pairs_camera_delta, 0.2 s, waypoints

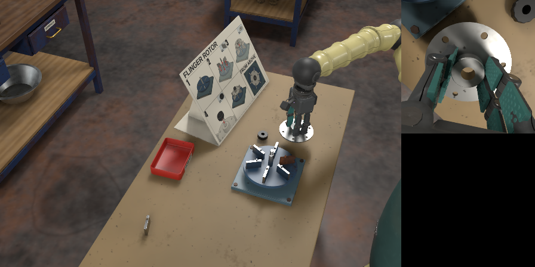R 330 -26 1615, 2 72 70, -29 -66 69, 39. Base. Camera 2030, -2 -71 -70

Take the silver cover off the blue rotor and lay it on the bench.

position x=+5 y=+32 z=+36 rotation rx=+0.4 ry=+0.1 rz=-0.1 grip=-39 | base forward=+0 left=+0 turn_left=+0.0
